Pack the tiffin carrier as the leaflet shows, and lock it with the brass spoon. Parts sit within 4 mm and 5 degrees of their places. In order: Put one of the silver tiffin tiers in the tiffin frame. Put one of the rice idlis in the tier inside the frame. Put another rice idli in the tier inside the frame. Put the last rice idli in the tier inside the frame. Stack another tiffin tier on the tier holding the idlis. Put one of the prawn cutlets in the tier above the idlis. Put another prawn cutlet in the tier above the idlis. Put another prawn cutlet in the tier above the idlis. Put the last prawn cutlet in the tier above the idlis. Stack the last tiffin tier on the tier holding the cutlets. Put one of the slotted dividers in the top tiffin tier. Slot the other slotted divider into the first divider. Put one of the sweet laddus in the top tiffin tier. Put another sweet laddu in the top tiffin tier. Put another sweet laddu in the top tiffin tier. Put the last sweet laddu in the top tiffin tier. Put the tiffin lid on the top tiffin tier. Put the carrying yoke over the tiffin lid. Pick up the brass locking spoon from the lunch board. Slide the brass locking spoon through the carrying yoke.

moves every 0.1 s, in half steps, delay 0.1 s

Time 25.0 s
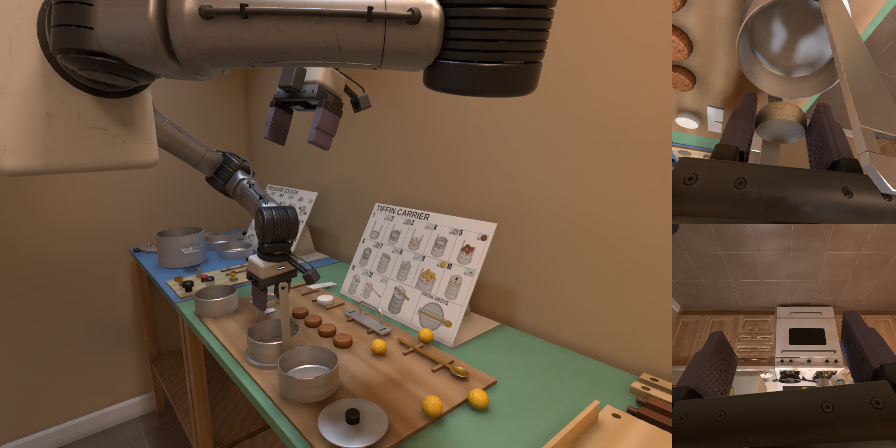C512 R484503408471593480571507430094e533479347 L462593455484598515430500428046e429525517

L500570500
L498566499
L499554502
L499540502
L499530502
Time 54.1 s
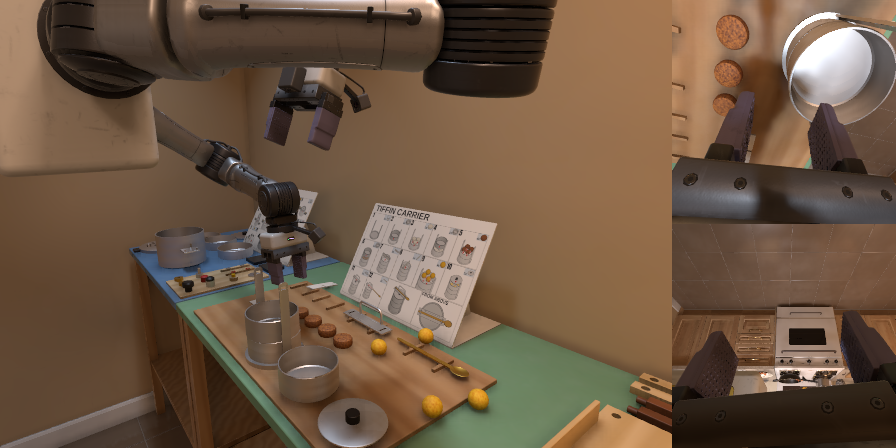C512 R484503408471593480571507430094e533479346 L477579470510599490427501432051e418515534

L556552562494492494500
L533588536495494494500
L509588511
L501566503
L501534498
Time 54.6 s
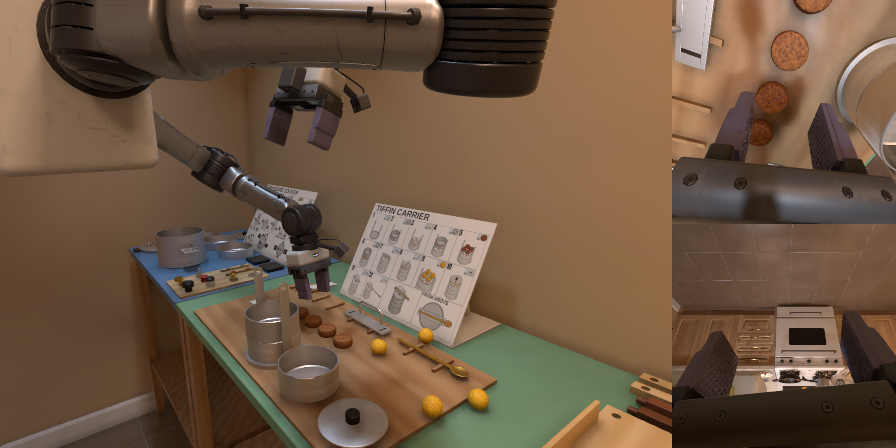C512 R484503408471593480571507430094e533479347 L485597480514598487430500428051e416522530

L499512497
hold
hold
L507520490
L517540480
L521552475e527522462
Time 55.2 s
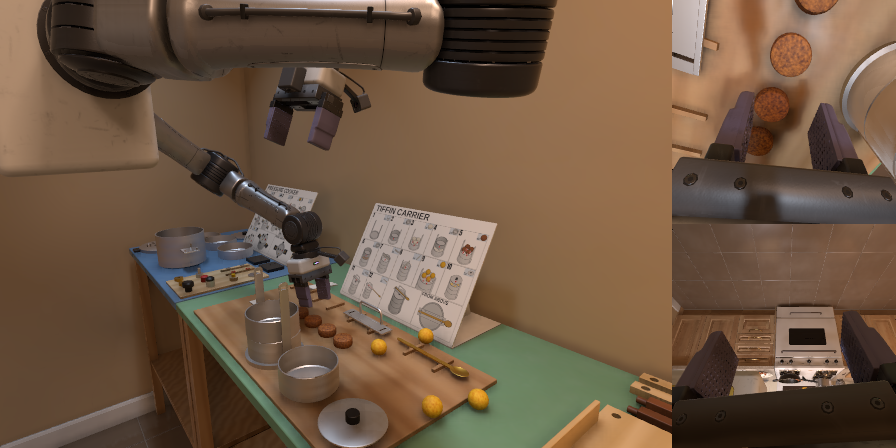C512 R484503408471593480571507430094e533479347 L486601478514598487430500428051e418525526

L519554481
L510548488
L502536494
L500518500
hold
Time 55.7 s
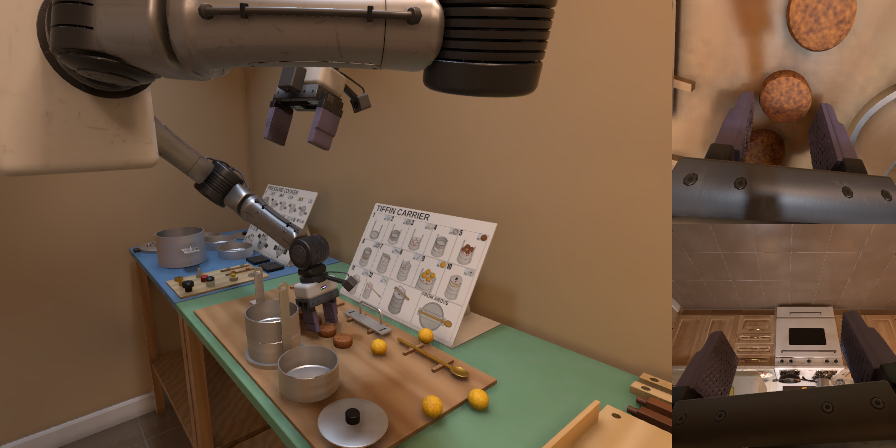C512 R484503408471593480571507430094e533479347 L489613474514598487430500428051e421529519

hold
L502500501500500500497
L502500501500500500496
hold
hold
hold
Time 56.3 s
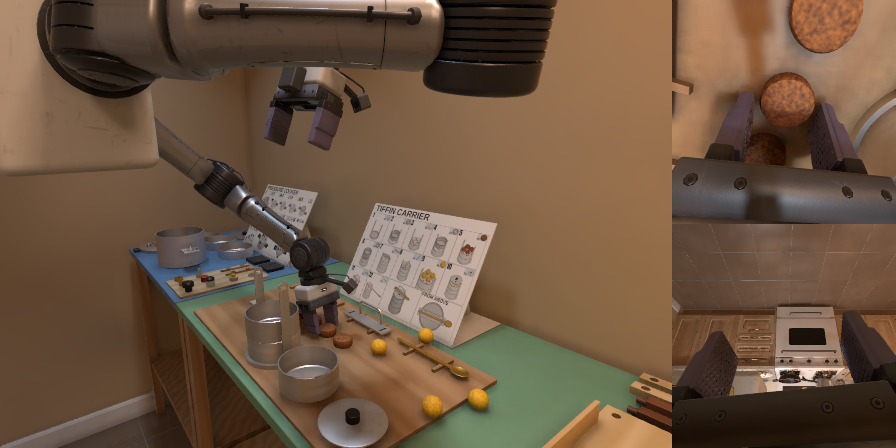C512 R484503408471593480571507430094e533479346 L489613475514598487430500428047e421529519

L500500500500500500497
hold
L500500500500500500497
hold
hold
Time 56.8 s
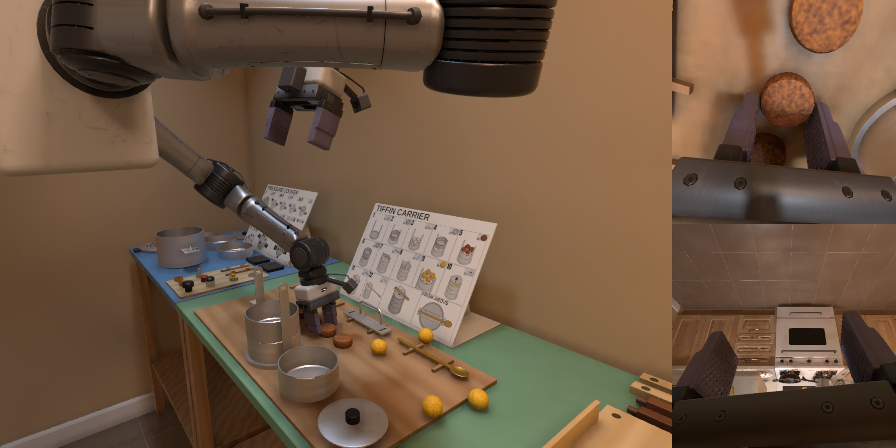C512 R484503408471593480571507430094e533479346 L489613475514598487430500428042e421529519

hold
hold
L498472499
L500438500500500500497
L501410503500500500496
L500394500499500502508e502452540
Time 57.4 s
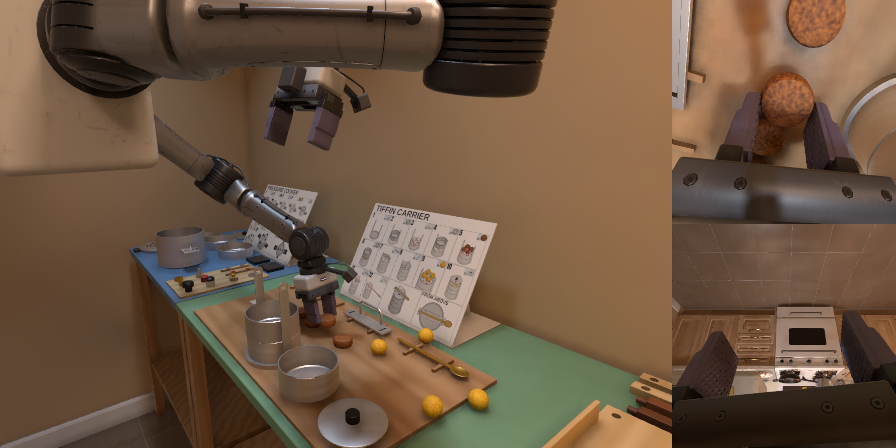C512 R484503408471593480571507430094e533479346 L489598475514598487430500428041e421525524

L492390491499496502500e502450539
L481396479500490500500e499460531
L454432454499476502508
L431472432499462502500
L423500419500456500500
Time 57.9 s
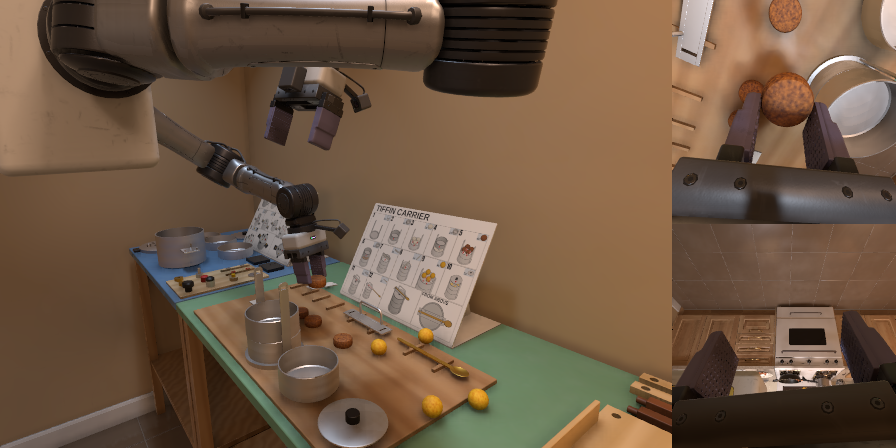C512 R484503408470593480571507430094e533479346 L478579463516598490447500415041e419520530

L428508423500458500508
L442510438500468500500
L459508458498476499500
L479504479
hold
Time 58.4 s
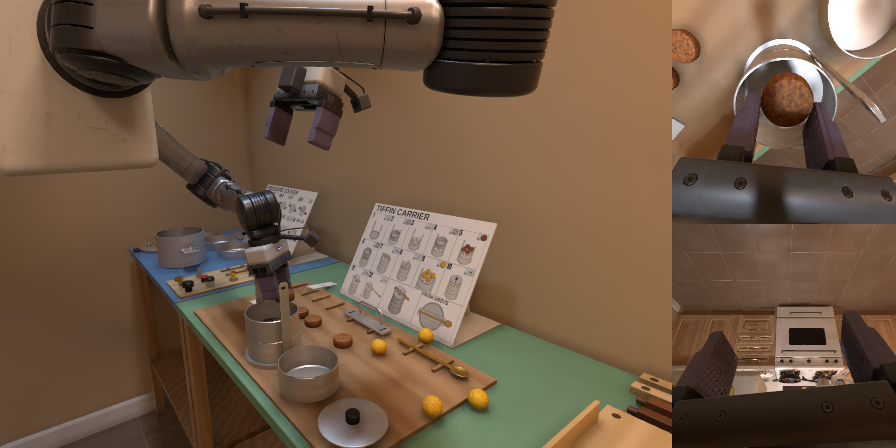C512 R484503408470593480571507430094e533479346 L466581451518598493468500405041e414530524

hold
L500500500
hold
hold
L502524501e501502496
L503546503502498501500
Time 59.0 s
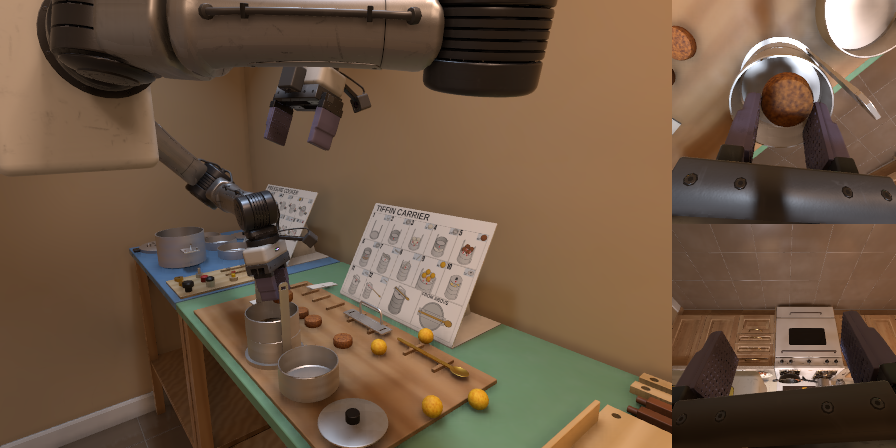C512 R484503408471593480571507430094e533479346 L467585452518598494467500405041e414530523

L503556503
L502552501
L502542501
L502530501
L502524501
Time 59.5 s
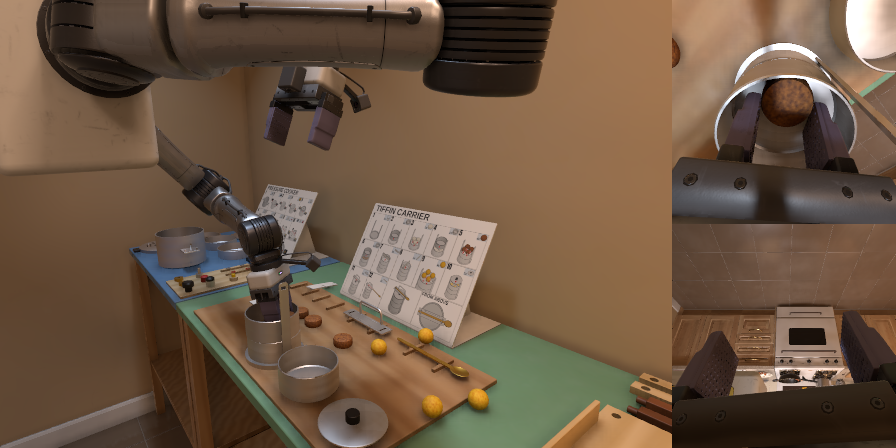C512 R484503408471593480571507430094e533479346 L468596452518598494468500405041e413535520

L503520499
L503512499
hold
hold
L500500500500500500510
L500500500500500500505
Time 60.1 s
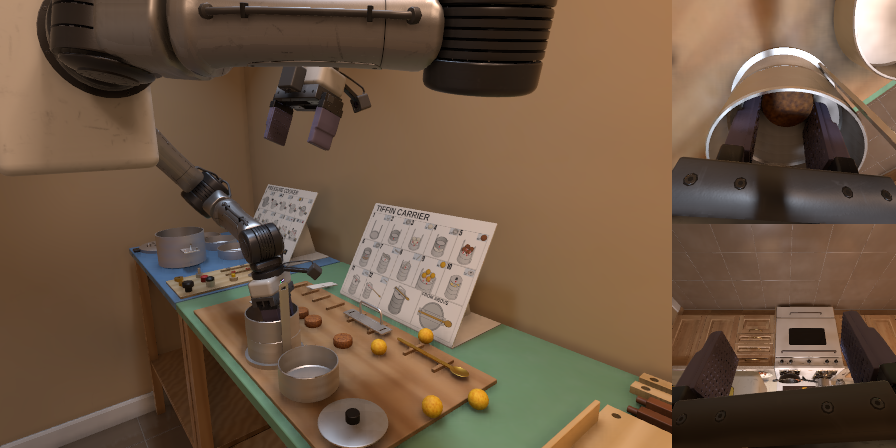C512 R484503408471593480571507430094e533479346 L468599452518598494468500405041e412536519

hold
hold
hold
hold
hold
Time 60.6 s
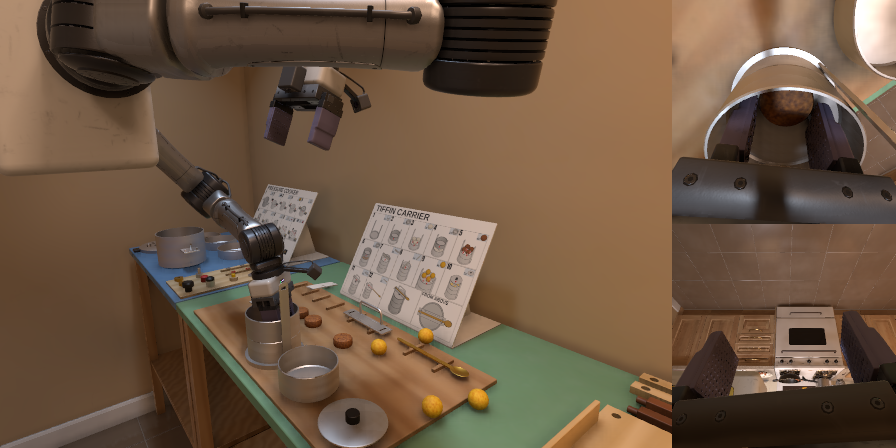C512 R484503408471593480571507430094e533479346 L468599452518598494468500405046e412536519

hold
L497478501
L496452501
L496432501e512476521
L497424503499498502505e516470522
L505432523501498509500
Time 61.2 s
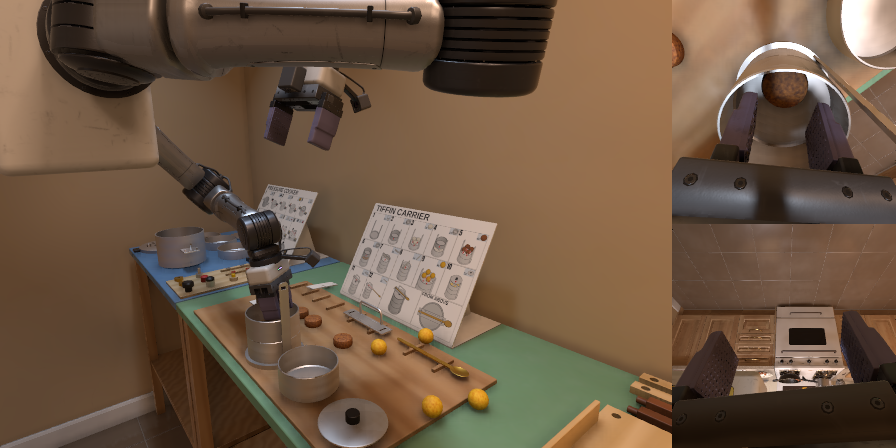C512 R484503408471593480571507430094e533479346 L467585452518598494469500405046e414531523

L516454547503498516500
L528486576507496525500
L537512596509494532500
L541524603511494533500
L539530601509494532500
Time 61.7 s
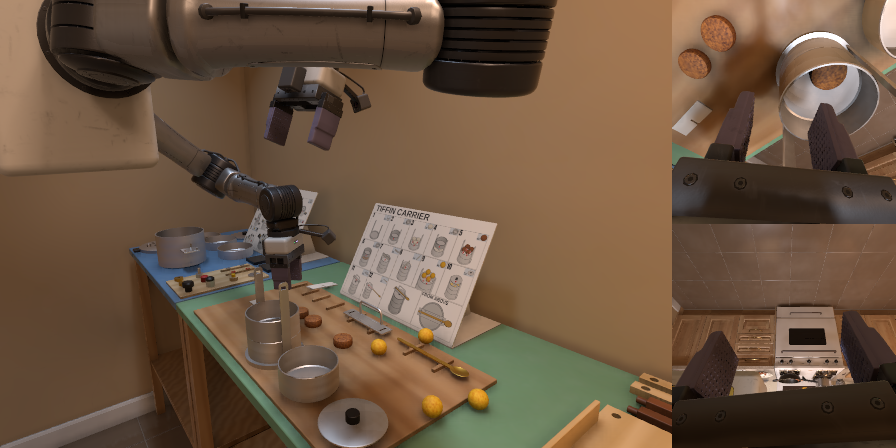C512 R484503408471593480571507430094e533479346 L475582473494600501473499404051e419522528

L531546581509496526500
L524564558507496519500
L510566528
L501552509
L497530501
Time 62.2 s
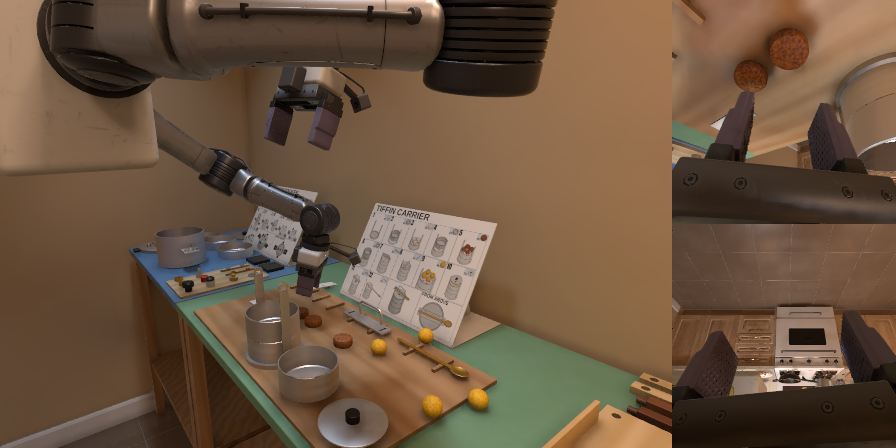C512 R484503408471593480571507430094e533479347 L480595486479598504476499403051e423524523

L501510498
hold
hold
L512518495502500501500
L523538493
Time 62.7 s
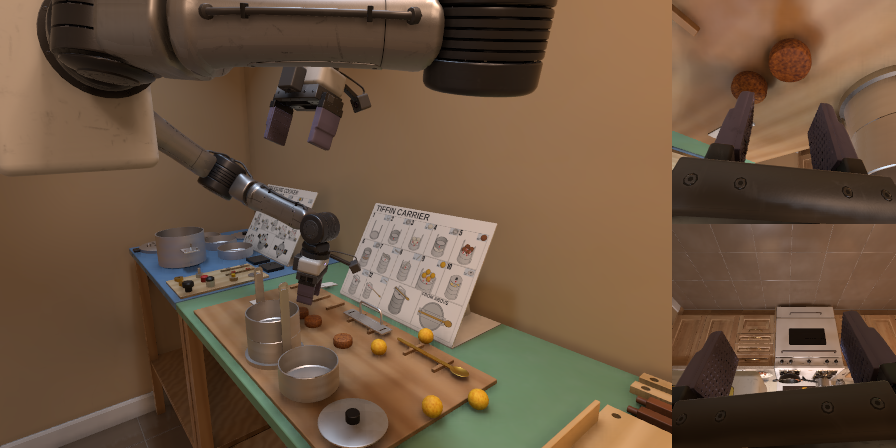C512 R484503408471593480571507430094e533479346 L480598486480598505476500403051e424525522

L529552488e530516459
L526556491
L516546497
L505536497
L500520500
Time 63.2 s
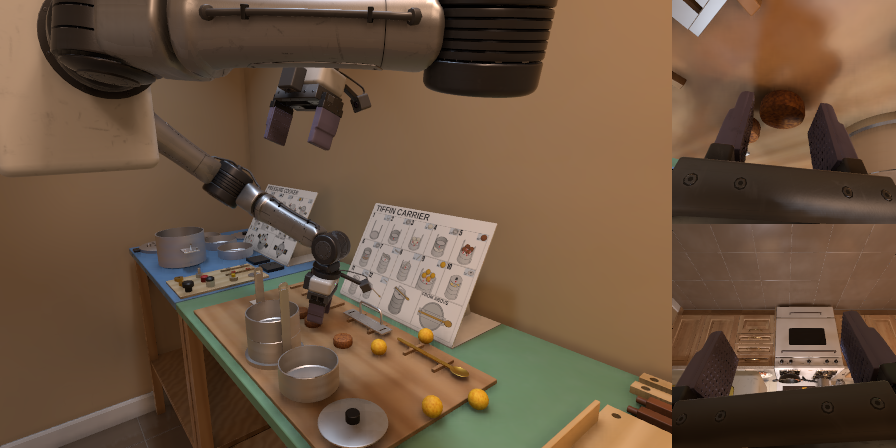C512 R484503408471593480571507430094e533479347 L486612484479598505476500403051e429530512

hold
hold
L499500502500500500497
L500500500500500500496
hold
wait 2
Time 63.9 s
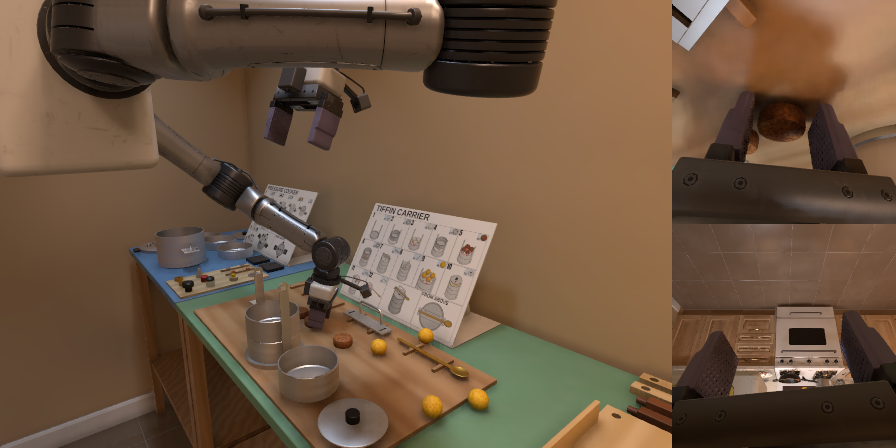C512 R484503408471593480571507430094e533479346 L486613484479598506476500403047e429530511

L500500500500500500497
hold
L500500500500500500497
hold
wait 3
L500470500
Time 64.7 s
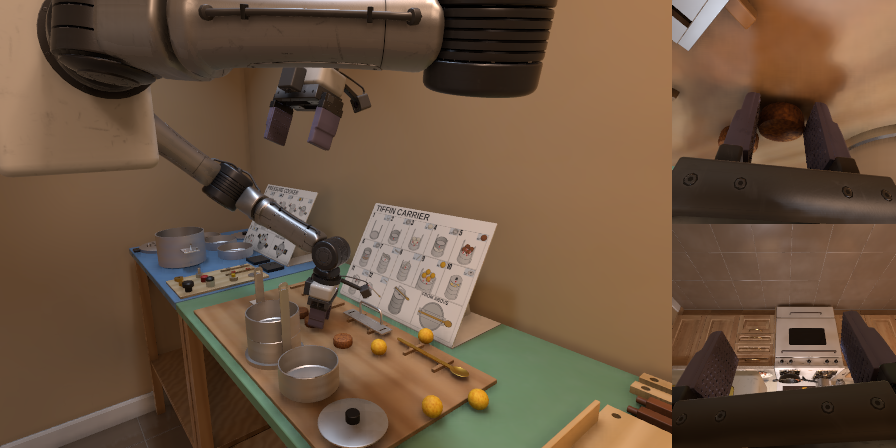C512 R484503408471593480571507430094e533479346 L486613484479598506475500403042e429530511

L500438500
L502408501
L499394491e501456542
L498400461500502500500e513460525
L497416432
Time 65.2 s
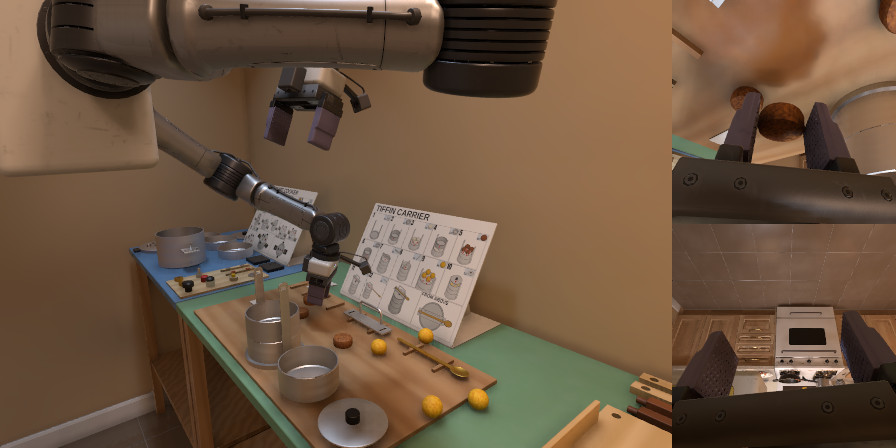C512 R484503408471593480571507430094e533479346 L486590481480598506475501403042e429521521

L489442404499502502500
L475462395499504502500
L445474409
L417476432500504500500
L401478454
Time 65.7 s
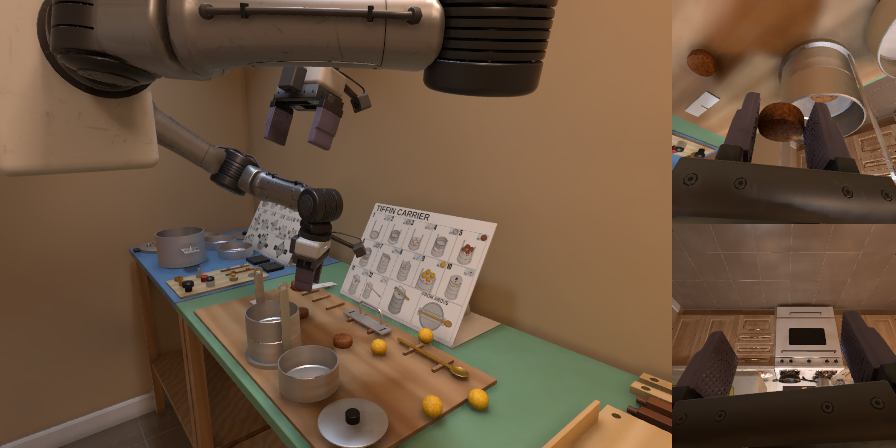C512 R485503408471593480571507430094e533479346 L474578457480598507472501404042e431523517

L403486469497502501500e466514521
L436512484
L472534495
L494530500
hold
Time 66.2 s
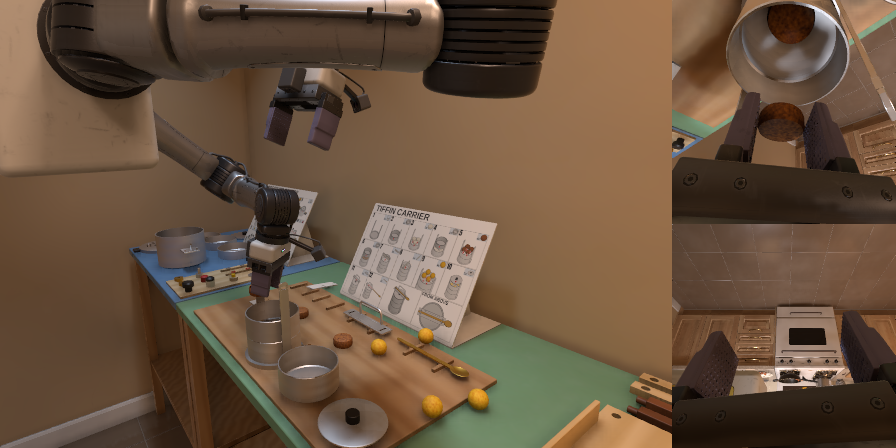C512 R484503408471593480571507430094e533479346 L460581453480598506471500404042e425527519

hold
hold
L499522497
L497546497500502500500
L497556497
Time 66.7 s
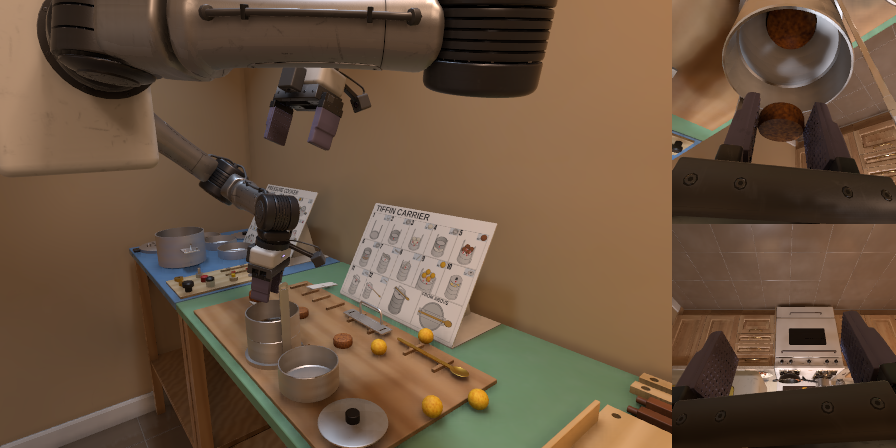C512 R485503408471593480571507430094e533479347 L460585453480598506471500404042e424529517

L496552499
L496542499
L496530499
L497524501
L497520501
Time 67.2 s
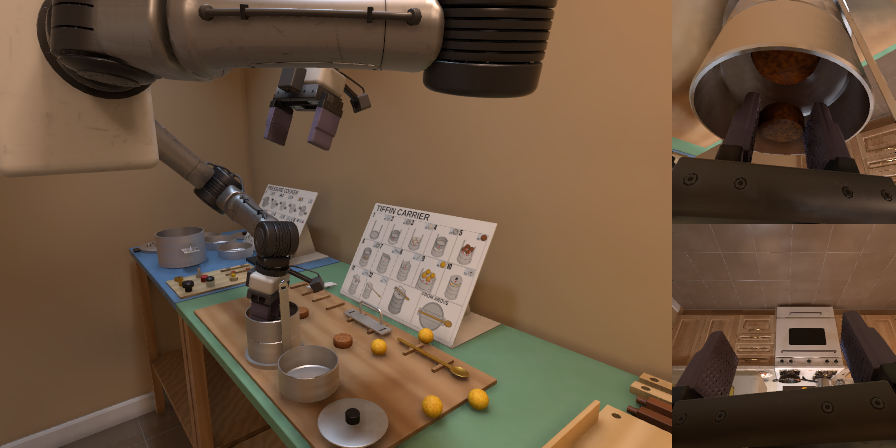C512 R484503408471593480571507430094e533479347 L459597453480598506470500405042e422533515

L500512500
L500504500
hold
hold
L500500500501500498505
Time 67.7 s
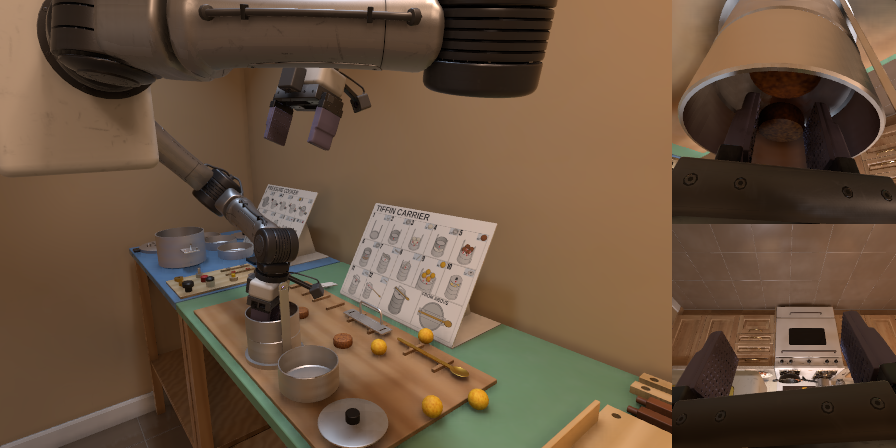C512 R484503408471593480571507430094e533479347 L459599453480598506470500405042e422534514

hold
hold
hold
hold
hold
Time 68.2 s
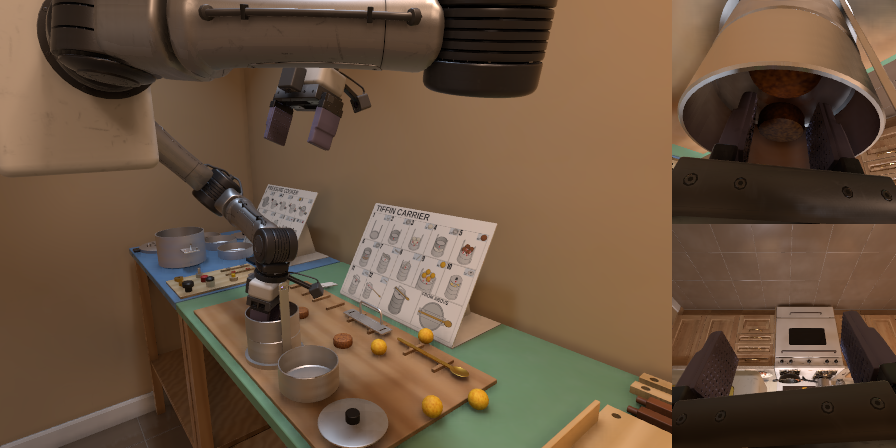C512 R484503408471593480571507430094e533479346 L459599453480598506470500405047e422534515

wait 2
L503472499
L506444500501500503500
L510422503e520468517
L512414508500500500504e520462523
L535438534499502497500
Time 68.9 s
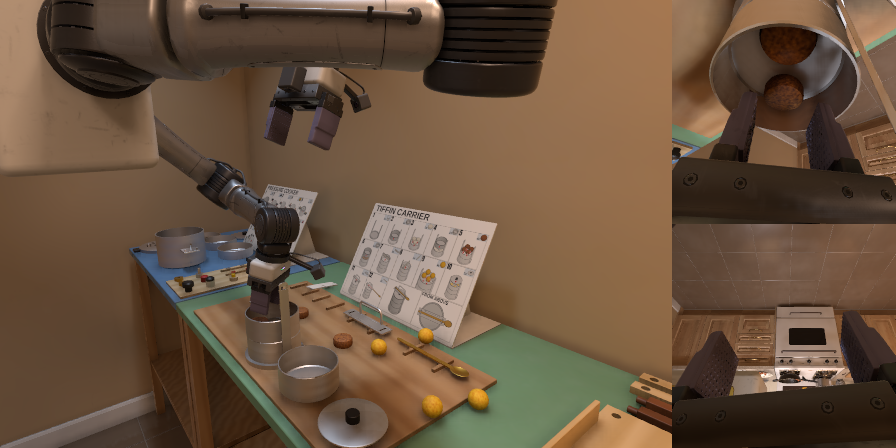C512 R484503408471593480571507430094e533479346 L461581454480598506470500405047e425527518

L562476564497506495500
L575508587496508492500
L570528598497508491500
L540536611497508491500
L506536619497510491500
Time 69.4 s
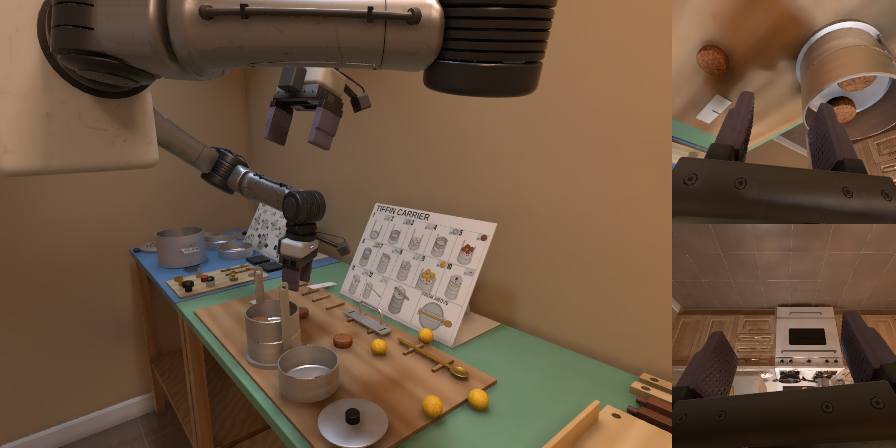C512 R485503408471593480571507430094e533479346 L477586480488599504463499407051e422520527

L478536621497508491500e431480558
L465536609499508491500
L473544571
L488550530499502497500
L498532506
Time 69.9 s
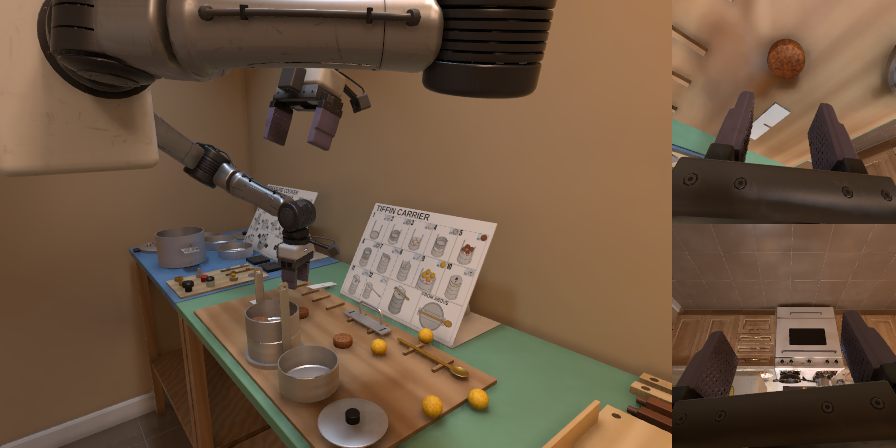C512 R484503408471593480571507430094e533479346 L471597499493600503459500409051e409519536

L499510502
hold
L501500498
hold
hold
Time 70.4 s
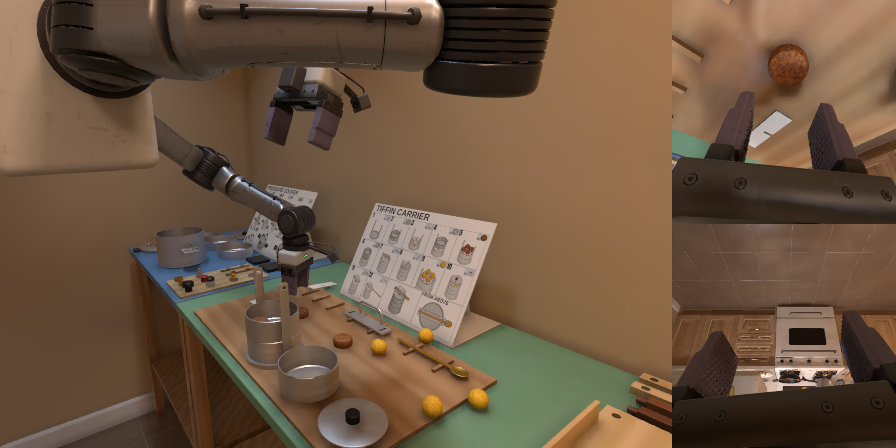C512 R484503408471593480571507430094e533479346 L471597499493600503459500409051e409520536

L513518494
L523540488
L526552483
L525554487
L515548492
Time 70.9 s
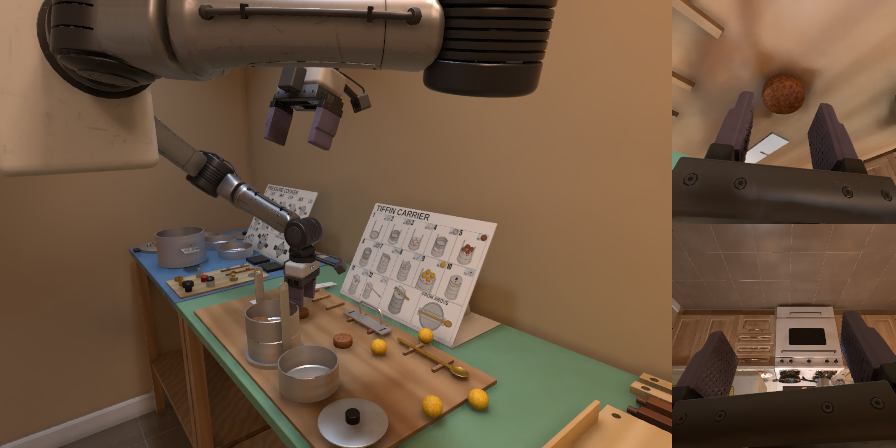C512 R484503408471593480571507430094e533479347 L476607497493600503459500409051e414525529

L505536497
L499518502
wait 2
L500500500500500500497
L500500500500500500496
hold
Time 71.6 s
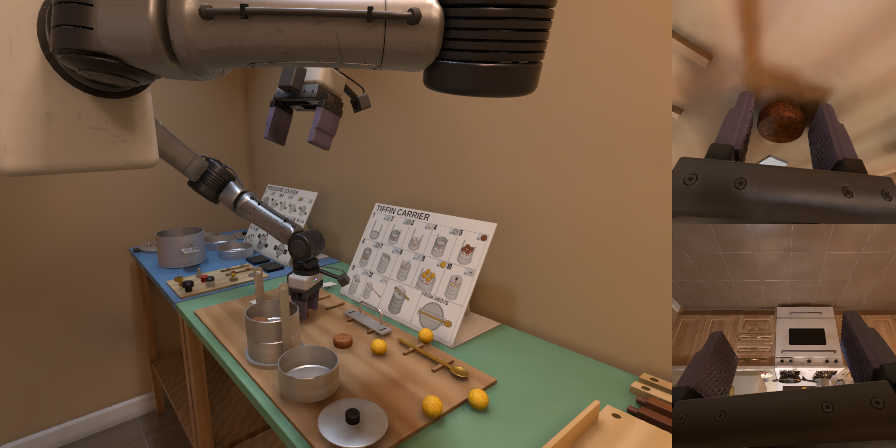C512 R484503408471593480571507430094e533479346 L477612496493600503459500409051e415528526

hold
L500500500500500500497
hold
L500500500500500500497
hold
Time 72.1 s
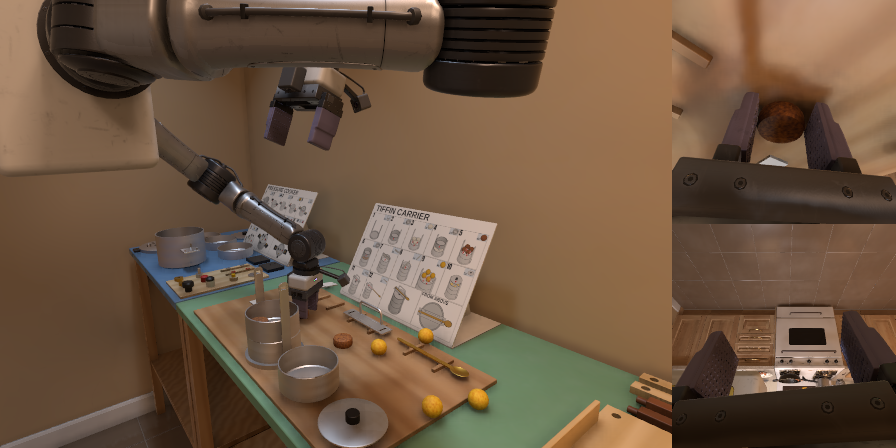C512 R484503408471593480571507430094e533479346 L477612496493600503459500409042e415528526

hold
hold
L500500500500500500497
L500500500500500500496
L500500500500500500508
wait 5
L501466498500502500500
L503432490500506500500e504466527
L517418461501526498500
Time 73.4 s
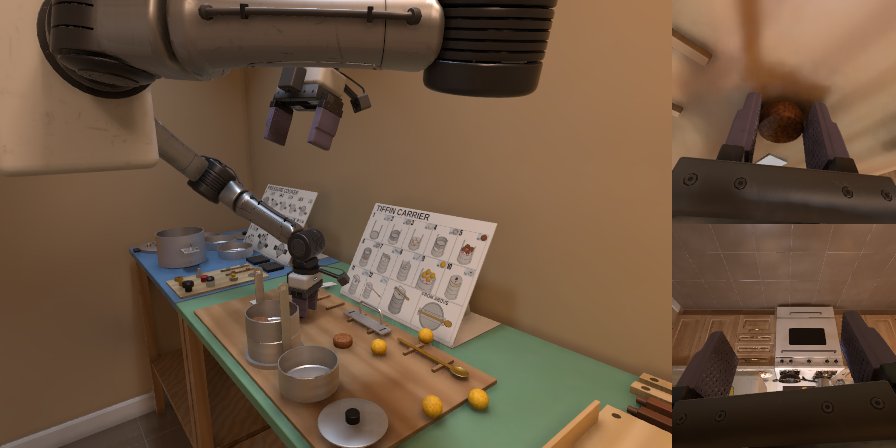C512 R484503408471593480571507430094e533479346 L477605495493600503457500410041e415524529

L526420424500548500500
L530432398500564500500
L524438392498572499500
L488442398500576500500
L452444407500574500500e533472494
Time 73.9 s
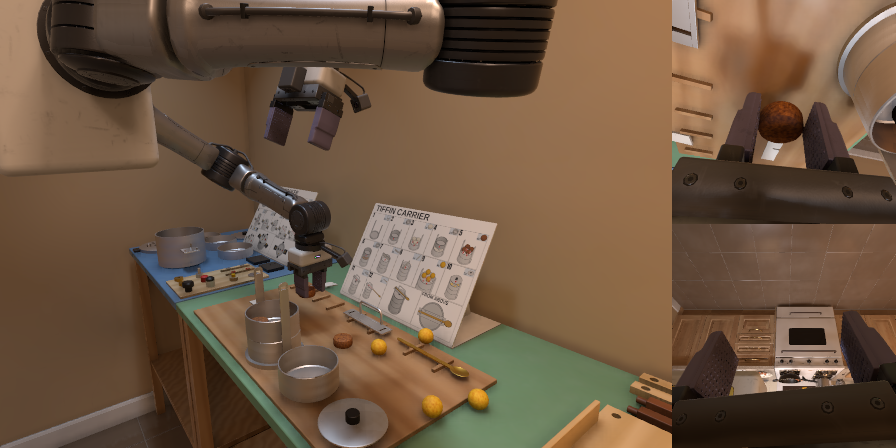C512 R485503408471593480571507430094e533479346 L482588473497600505418500443041e428517525

L425446418501572503500
L421452431501568503500
L443490455499546502500
L471526478499520502500
L490528493500506500500
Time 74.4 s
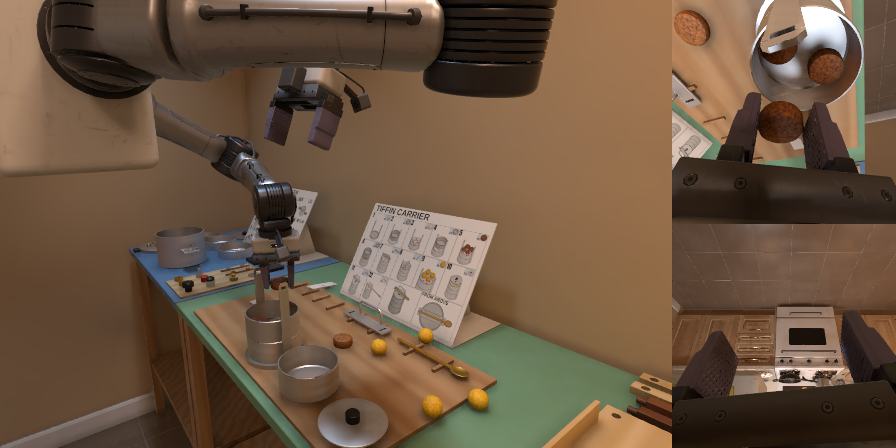C512 R484503408471593480571507430094e533479347 L466579455500600507400500496041e432514524

hold
hold
hold
L499524502500498500500
L499548504
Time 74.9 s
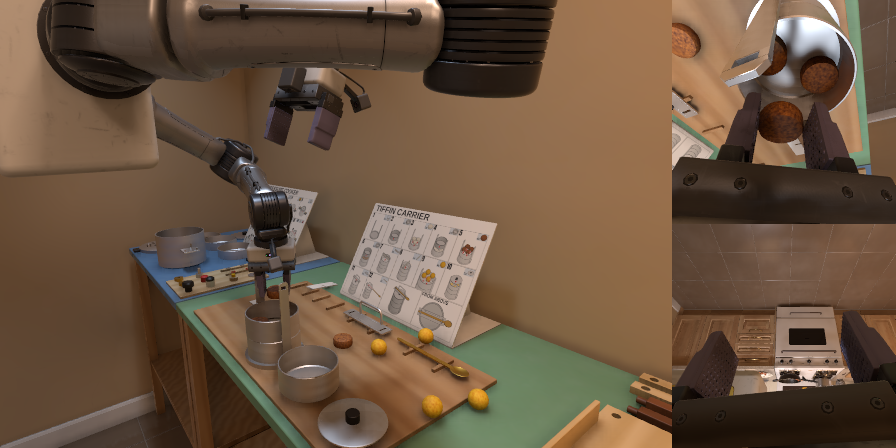C512 R484503408471593480571507430094e533479347 L465582455500600507400501497041e431516523

L497554503500498500500
L498548506500498500500
L500538506
L501528504
L501514503
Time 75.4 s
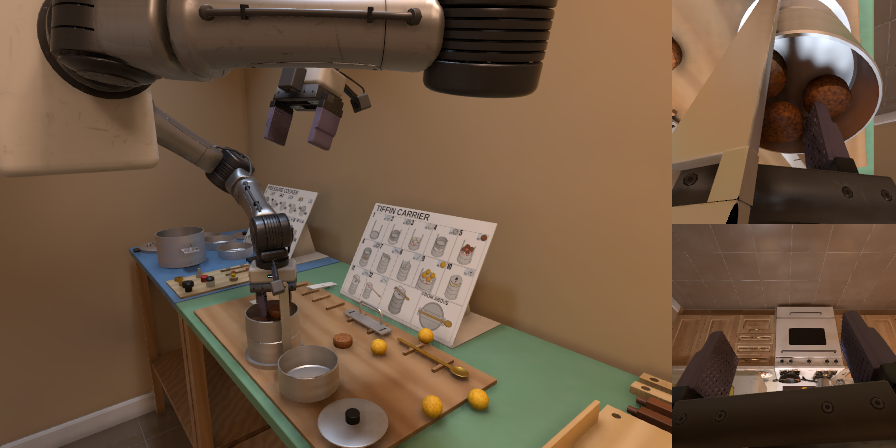C512 R484503408471593480571507430094e533479347 L465595456500600508400500495041e429521521

hold
hold
L500498500500498500510
L500498500500498500505
L500500500
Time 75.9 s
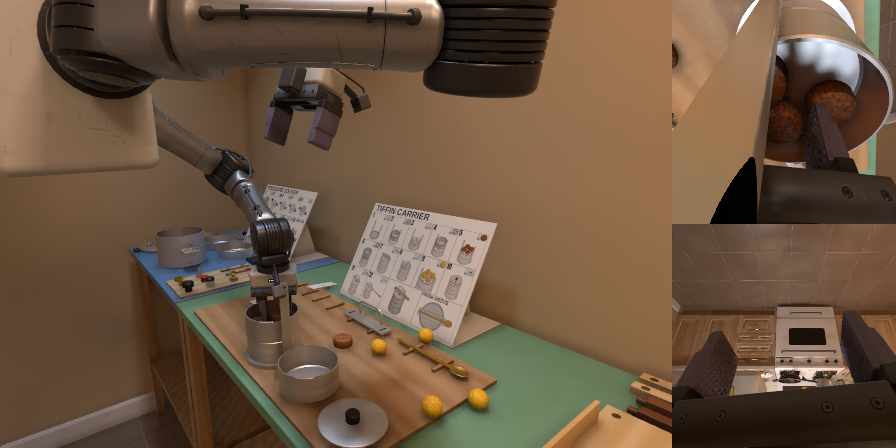C512 R484503408471593480571507430094e533479347 L465596456500600508400500495041e429522521

hold
hold
hold
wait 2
L499472496
L500444494500502500506
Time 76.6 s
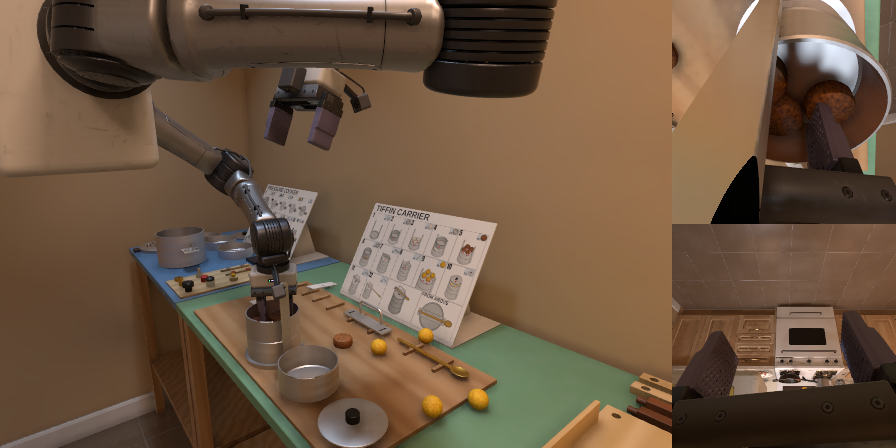C512 R484503408471593480571507430094e533479347 L465591456500600507400500495046e429521521

L508424496e519460514
L518422502497500501500e520454515
L553460517494498500500
L585510536492496499500
L602536543489496501500
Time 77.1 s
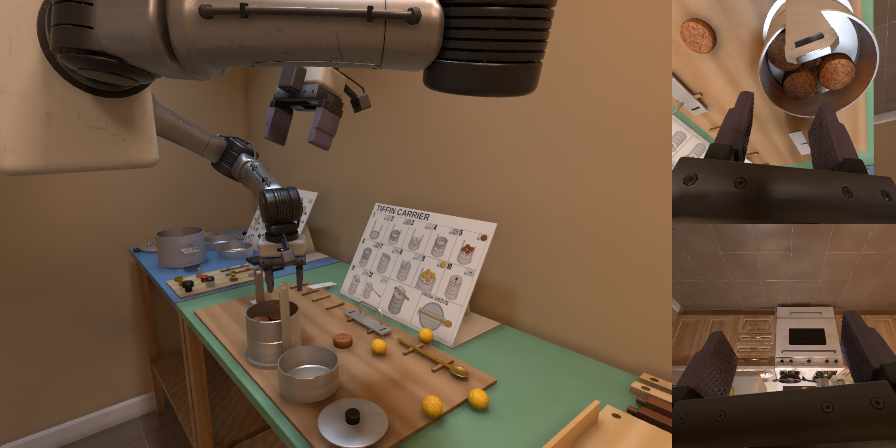C512 R484503408471593480571507430094e533479346 L479582461500600503400500493051e433513524

L602540543488496498500
L600544542490496499500
L590548539490496499500
L559550525
L522548509
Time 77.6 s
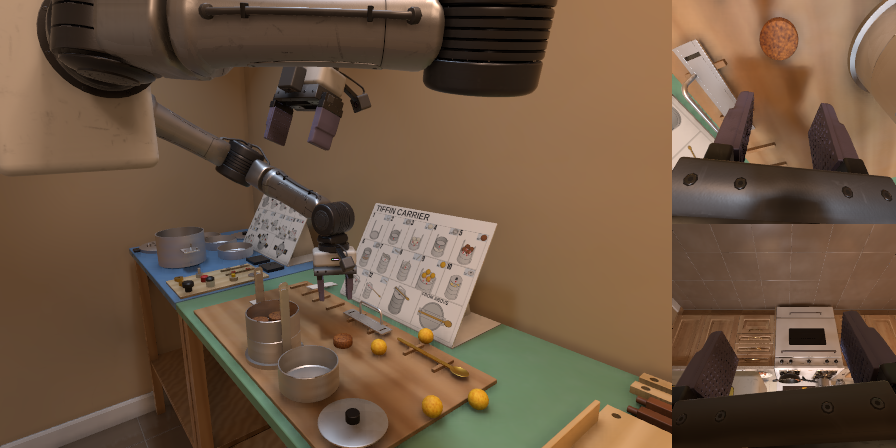C512 R485503408471593480571507430094e533479346 L500593469500600495400499491051e438517516

L502532501
L500512500
hold
hold
L500520485
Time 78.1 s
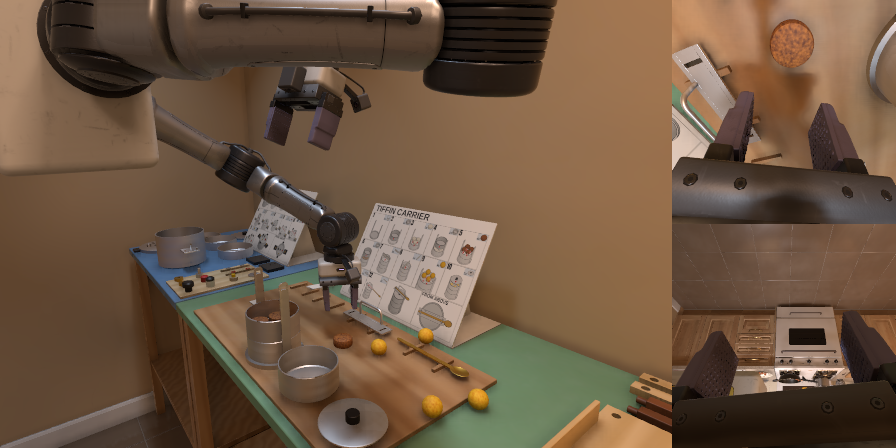C512 R484503408471593480571507430094e533479346 L500597470500600495400500491051e438519514

L502538473
L502552467
L503554471500498500500
L504548482e507520464
L500536494
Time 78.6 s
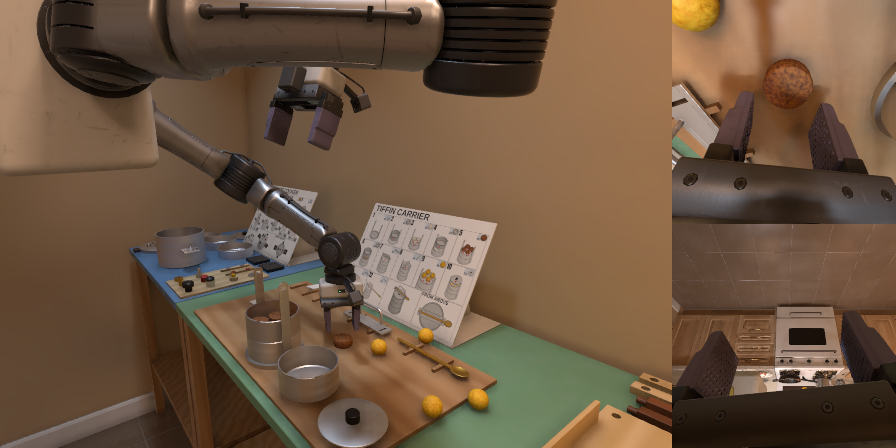C512 R484503408471593479571507430094e533479347 L501611463500600495401500490051e440525504

L501518503
hold
L501500498
L500500500500500500497
hold
L500500500
